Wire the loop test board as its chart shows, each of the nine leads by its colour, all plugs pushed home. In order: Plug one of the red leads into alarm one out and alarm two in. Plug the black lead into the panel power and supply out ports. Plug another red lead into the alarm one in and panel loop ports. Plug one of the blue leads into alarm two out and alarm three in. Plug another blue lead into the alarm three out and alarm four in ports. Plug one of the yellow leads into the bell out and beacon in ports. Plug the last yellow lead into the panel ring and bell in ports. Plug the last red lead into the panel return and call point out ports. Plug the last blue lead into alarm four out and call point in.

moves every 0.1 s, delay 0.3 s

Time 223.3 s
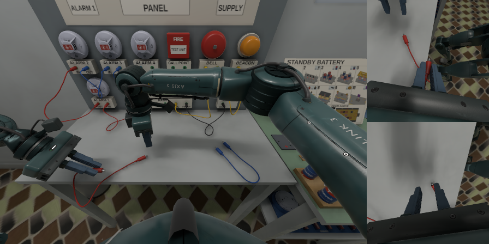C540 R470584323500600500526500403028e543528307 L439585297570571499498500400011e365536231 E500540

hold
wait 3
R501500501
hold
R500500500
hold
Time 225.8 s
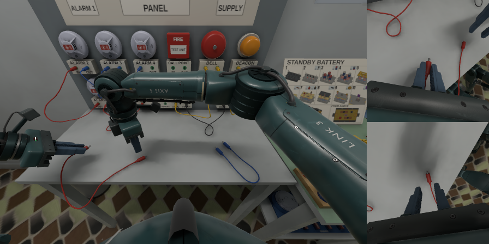C540 R461584317500600500555500417028e535529305 L417585316551571549570499429011e367525220 E500540

R503525500
R503529500
R502528500501499500500
R501523500501496500487
R501514500501488499500
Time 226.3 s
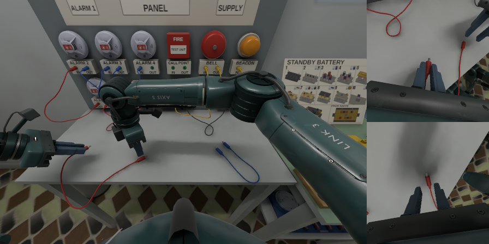C540 R462591317500600500556500417028e536532306 L417585316551571549570500429011e367525220 E500540

R500506500501479499500
R500501501502473498500
R499500501503470498500
R499500501503469499500
R499500500503469499500
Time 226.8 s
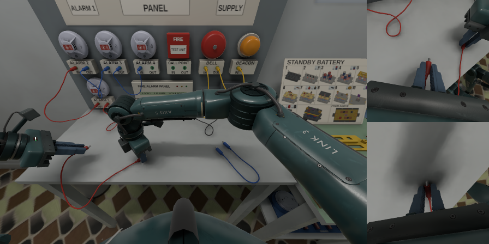C540 R463601317501600501570500429015e536537306 L417585316551571549570500429011e367525220 E500540

R500499500504469499500
R499499500504469500500
R499500500505469500500
R499500500505469501500
R499499500505469501500
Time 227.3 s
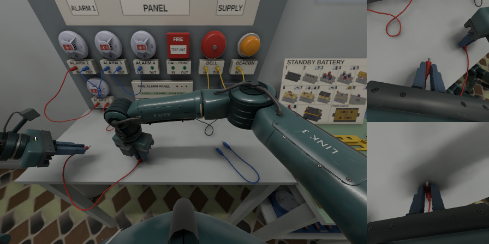C540 R462601317502600509598500480015e535536306 L417585316551571549570500429011e367525220 E500540

R500499500505469502500
R500500500505469502500
R500500500505470503500
R500500499505474504500
R500500499506478506500
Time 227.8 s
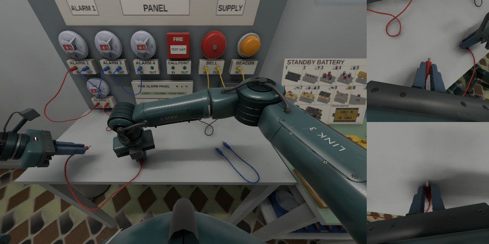C540 R462601317493598516592500539015e540535307 L417585316551571549570500429011e367525220 E500540

R500501500509486509500
R501502500512495513503
R501501500515499518500
R501500499517501520500
R501501499515501517500
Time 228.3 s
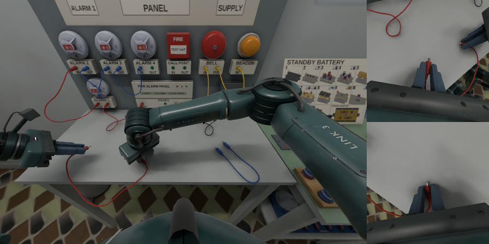C540 R462601317475594522566500575015e549536309 L417585316551571549570500429011e367525220 E500540

R501501498510500513500
R501502499505500507500
hold
R500502500
hold
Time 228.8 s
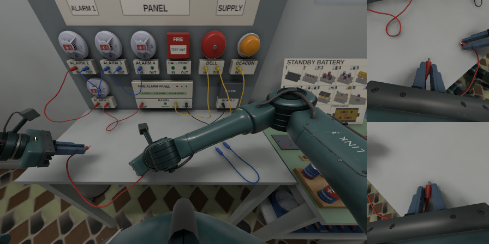C540 R462600317448572546565500576018e561542309 L417585316551571549570500429011e367526220 E500540

hold
Le499506498
Le498513496
Le498515496
Le499513498
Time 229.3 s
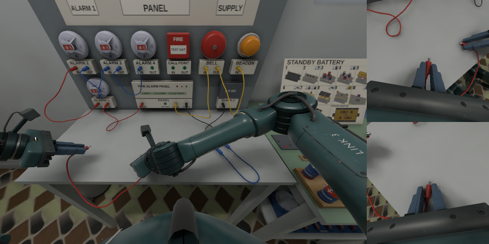C540 R462600317446570547565500576018e562544309 L417585316551571549570500429011e367526220 E500540

Le499512498
Le499511497
Le499511497
Le499514498
Le499513498
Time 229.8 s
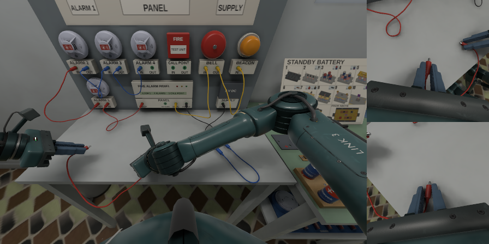C540 R462600317446570547565500576018e562543309 L417585316551571549570500429011e367533218 E500540

Le499511499
Re499501499 Le500512499
Le501513500
Le501512499
Le501513499
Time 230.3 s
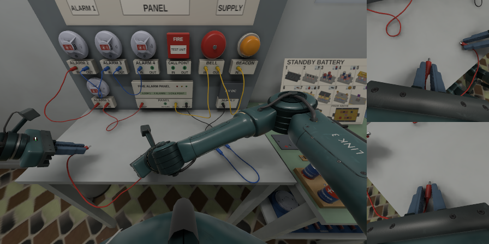C540 R462600317446570547565500576018e562543309 L417585316551571549570500429011e366539218 E500540

Le501513499
Le501513499
Le502515501
Le502516500
Le502515500
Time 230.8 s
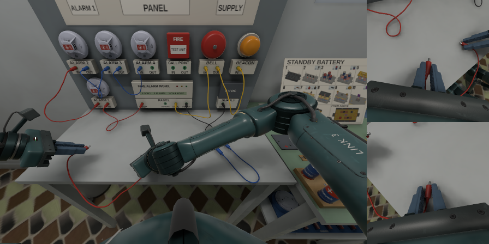C540 R462600317446570547565500576018e562544309 L417585316550571549570500429011e367546217 E500540

L500501500e503517501
Le504520502
L501500500e504518502
Le503512502
hold
